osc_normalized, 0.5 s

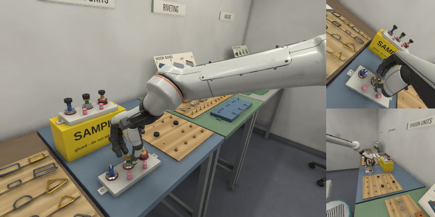R 654 -13 57, 1 -1 -100, 96 -29 1, 36, tips 21 37 177, 34 95 178, 9 95 178, -14 55 89, -31 57 80. Camera 369 363 441, 37 -83 -42, -90 -43 5

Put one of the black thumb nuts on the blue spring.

[-0.002, -0.070, 0.160, 0.000, 0.000, 0.000, 0.46, 0.000, 0.000, 0.000, 0.000, 0.000, 0.000, 0.000, 0.000, 0.000, 0.001, 0.007, 0.025, -0.004, 0.000, 0.010]
